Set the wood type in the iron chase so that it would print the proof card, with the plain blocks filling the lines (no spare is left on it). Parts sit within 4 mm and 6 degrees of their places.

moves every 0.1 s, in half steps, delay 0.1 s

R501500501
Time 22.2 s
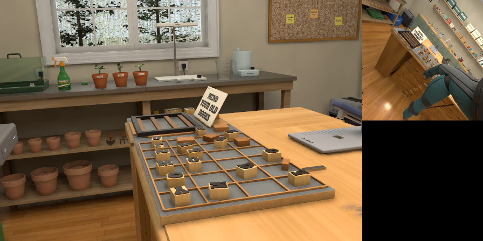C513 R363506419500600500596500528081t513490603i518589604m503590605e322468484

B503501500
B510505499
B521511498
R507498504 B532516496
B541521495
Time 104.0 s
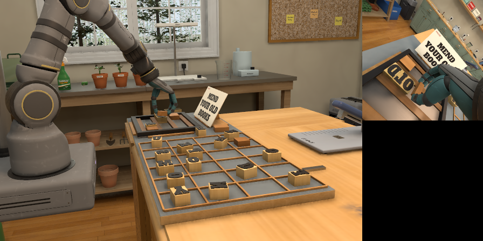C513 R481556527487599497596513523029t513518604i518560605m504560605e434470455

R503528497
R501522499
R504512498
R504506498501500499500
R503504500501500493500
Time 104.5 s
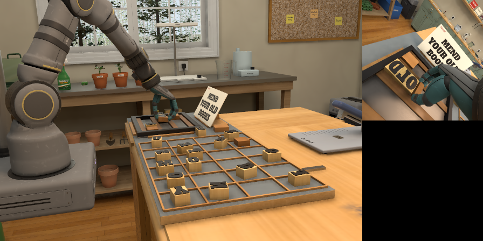C513 R482561526487599497596514523029t513518604i518560605m504560605e436471457

R499506501502500486500
R496506502504500481500
R496504502505500480500
R497500500
hold
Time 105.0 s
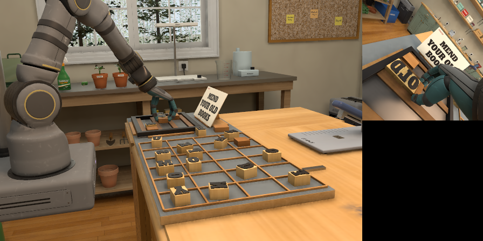C513 R481562527497600499597503523029t513518605i518559605m504560605e434471458

hold
hold
Rt500511498i500495499m500497500
Rt500504500i500498500m500499500
Rt500499500i500501500m500501500
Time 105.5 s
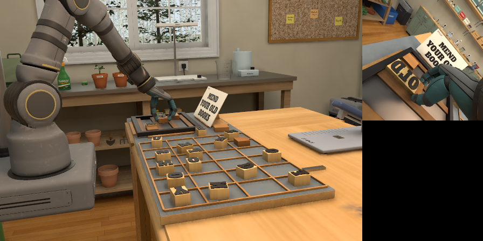C513 R481562527498600500597502523030t513518605i518560605m504560605e433470458

R501500499t500499500i500501500
Rt500498500i500502500m500502500
Rt500498500i500502500m500503500
Rt500497500i500502500
Rt500498500
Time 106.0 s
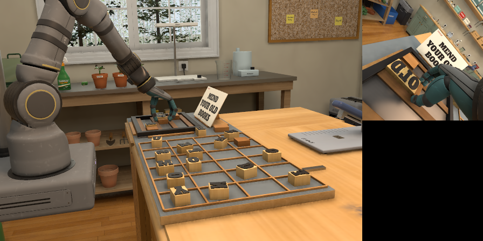C513 R481562527498600500597502523036t512514605i518563605m504563605e433470458

Rt500499500i500501500m500501500
Ri500501500m500501500
Ri500501500
Rt500501500
R501498499i500501500
R501488499
R500476497
R501460496
R504450490500506500500
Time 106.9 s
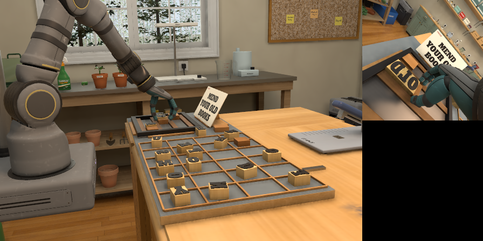C513 R481561527498600500597502523038t512514605i518564605m504565605e433470457

R513450471501520499500
R522458447503538500500
R537474414503560500500
R548486388506578500500
R554496370506592500500
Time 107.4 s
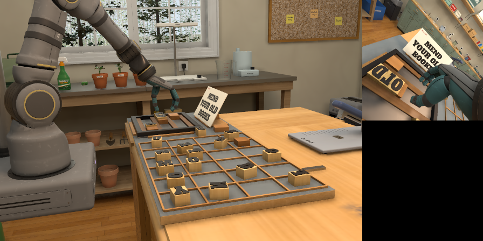C513 R484552520499600501600501506038t512514605i518565605m504565605e429467453

R557498361506598497500
R558500357506600497500
R558500357504600496500
R558500357504600496500
R560500358501602496500
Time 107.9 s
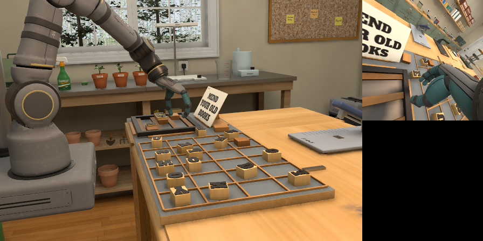C513 R497551490503600506577501436038t512514605i518565605m504565605e429467449

R560500358501602496500
R558500360500602494500e552516494
R558500360501600493500
R558500360498600493500
R558500360498600493500
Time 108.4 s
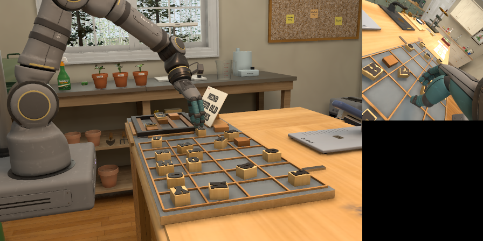C513 R508551464510599503522501402038t512514605i518565605m504565605e437469449

R560500361497600494500
R560500361497600494500
R560502361496600493500
R557508364496598493500
R554514370494592495500
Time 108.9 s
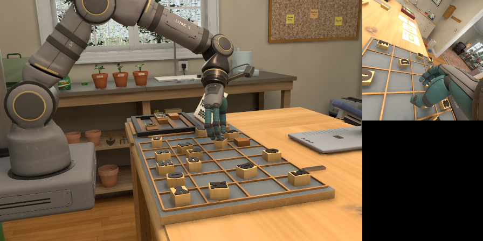C513 R521551435513599493451500413038t512514605i518565605m504565605e453478447

R548522388496578496500
R538528413497562497500
R525528444497540497500
R512522470
R505514489499508499500
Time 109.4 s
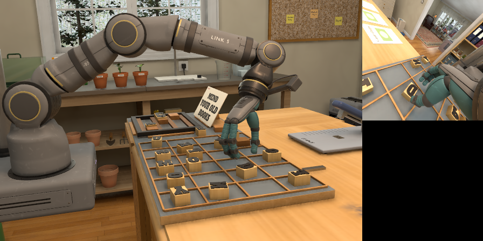C513 R530556413509598484413500451038t512514605i518565605m504565605e470497439

hold
hold
hold
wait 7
R497508500t500498500i500502500m500502500
R496518502
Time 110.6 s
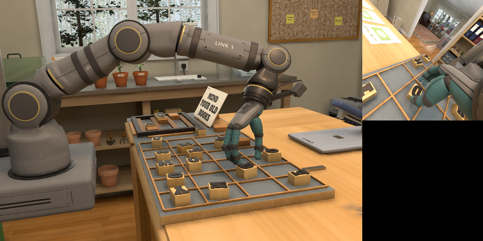C513 R530558411509598483411500454038t512514605i518565605m504565605e472499439

R496526502
R497528500
R500520500
hold
hold
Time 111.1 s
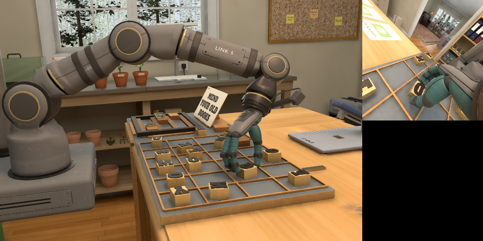C513 R530563411509598483411500454042t512512605i518566605m504566606e472499439

hold
Rt500504500i500497500m500497500
Rt500506500i500495500m500495500
Rm500494500
Rt500505500i500495500m500495500
Ri500499500m500499499
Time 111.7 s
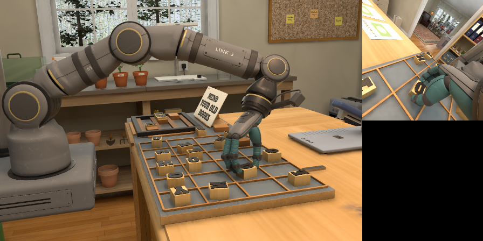C513 R530563411509598483411500454032t512517605i518562605m504562606e472499439

Rt501508498i500496499m500498499
Rt501513497i499494499m500497499
Rt501514497i499492499m500496499
Rt501513497i499491499m500494499
Ri500490498
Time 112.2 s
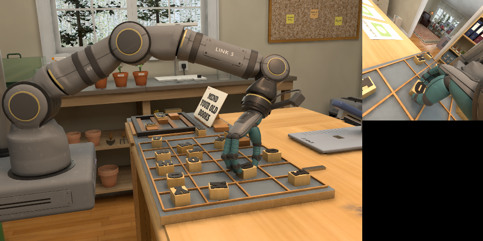C513 R530563411509598483411500454030t513519604i517562605m504562605e472499439

hold
hold
R500498497
R500486497
R500470497
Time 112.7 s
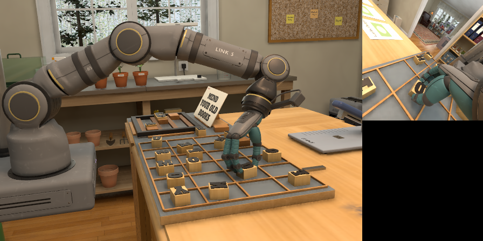C513 R530562411509598483411500454029t513519604i518560605m503561605e472499439

R500448500
R499434501500498500500
R497434506500494500500
R495444514500488500500
R487464540501472499500e466448515
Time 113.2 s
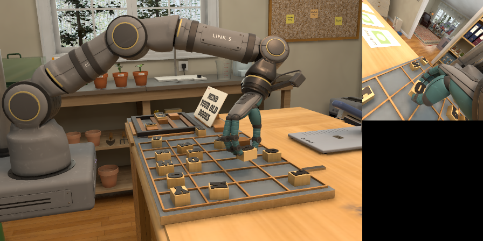C513 R530552412509598483412500452029t513519604i518560605m503561605e470496439

R478482570501454499500
R468492601503432497500
R460498624503418497500
R456498637503408497500
R455498641504404498500
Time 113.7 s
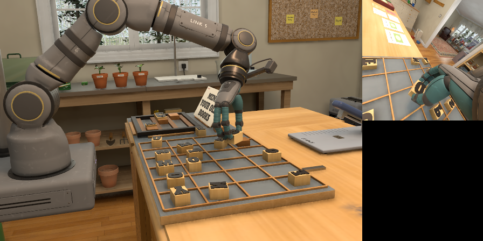C513 R524549432517598491444502417029t513519604i518560605m503561605e455479446

R453498643504404498500
R455500641503404500500t500514497i500492498
R456500643504404501500
R457500641504402501500
R457498641504402501500
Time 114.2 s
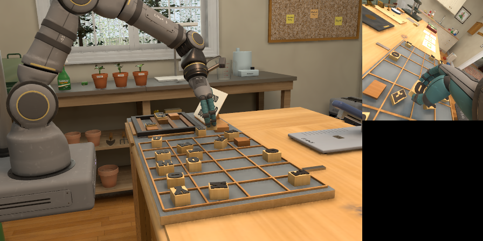C513 R515548459519598505503504400029t512519604i518560605m504561605e441471449

R457498641504402501500
R457498641504404501500
R459498643506404503500
R459498643506404503500
R460498644504402504500
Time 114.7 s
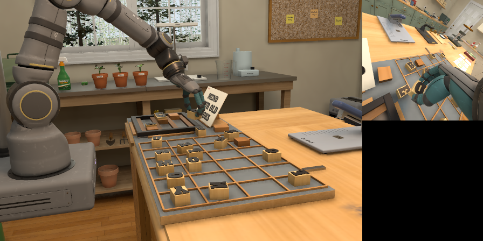C513 R505548493508598519572508431029t512519604i518560605m504561605e431467449

R460498644503402503500
R462500643503404503500
R463504641502406504500
R464510634502410504500e540518521
R469518617502422504500
